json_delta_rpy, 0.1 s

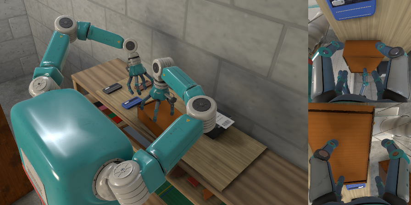R 427 35 121, -10 1 -100, -65 76 7, 118, tips 0 -65 123, 66 0 123, 0 66 123, -65 0 123. L 466 188 130, -5 -47 -88, 76 56 -34, 89, tips 0 52 123, 51 0 123, 0 -51 123, -51 0 123. Base. Camera -191 -643 853, 53 60 -60, 76 -65 3

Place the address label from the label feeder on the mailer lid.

{"right": {"position": {"x": 0.7, "y": -2.5, "z": 5.0}, "grip": 0.94, "thumb": {"thumb_x": 0.0, "thumb_y": -1.0, "thumb_z": 0.3}}}
